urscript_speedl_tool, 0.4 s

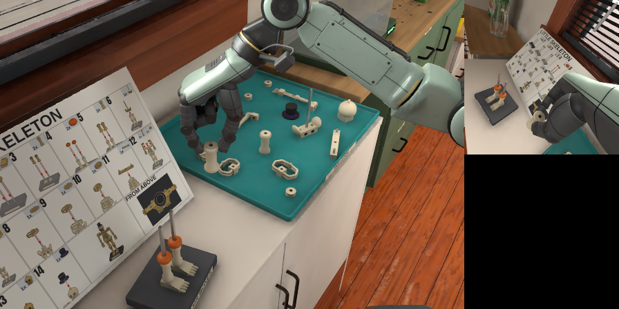R -38 492 640, 1 99 -13, -100 1 -3, 11, tips 19 34 148, 21 74 150, 8 54 75, -13 52 68. Camera 694, 0 63 78, 100 0 0

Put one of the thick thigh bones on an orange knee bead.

speedl(in_tool([0.167, 0.090, -0.052, -0.08, 0.01, 0.56]), a=5)
rq_move(255)
set_thumb([0.000, 0.000, 0.000])
set_index([0.000, 0.000, 0.000])
set_middle([0.000, 0.000, 0.000])
set_ring([0.000, 0.000, 0.000])
